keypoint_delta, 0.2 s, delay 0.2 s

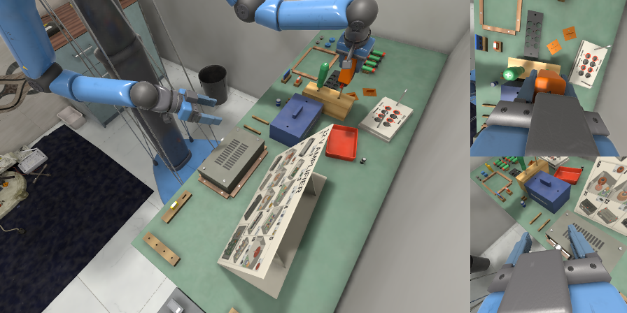R -124 589 567, 80 57 20, 24 0 -97, 76. L 341 560 714, 23 93 30, 80 0 -60, 46. Base. Camera 780, -8 83 55, 100 9 0

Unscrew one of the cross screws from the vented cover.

R500500500 L492448497495500501514500493 B500500500
